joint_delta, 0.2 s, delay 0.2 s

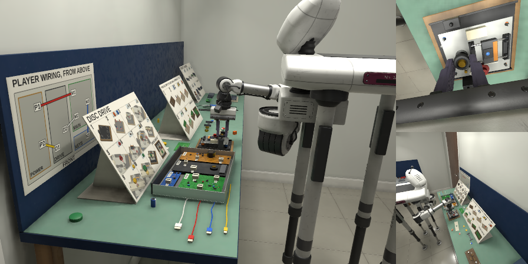R joints 115 101 -68 132 -67 98 -74, 466 -237 888, 0 0 -100, 100 8 0, 27. Torso joints 482. Base. Camera 285 1098 1312, 20 -93 -30, -97 -22 2

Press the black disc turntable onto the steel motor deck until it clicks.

R501493488507488493502473 B500500500
